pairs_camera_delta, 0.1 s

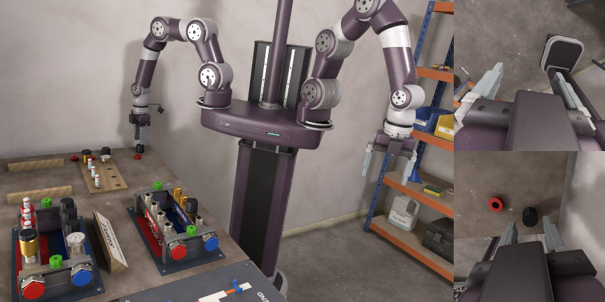R -379 -51 1513, -10 93 36, -59 -35 73, 49. L 442 68 973, -10 93 36, -93 -22 29, 94. Base. Camera 600, 10 -93 -36

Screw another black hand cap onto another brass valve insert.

R: position x=-1 y=+4 z=+2 | L: position x=+0 y=+0 z=+0 rotation rx=+0.1 ry=+0.0 rz=+0.1 | base forward=+0 left=+0 turn_left=+0.0
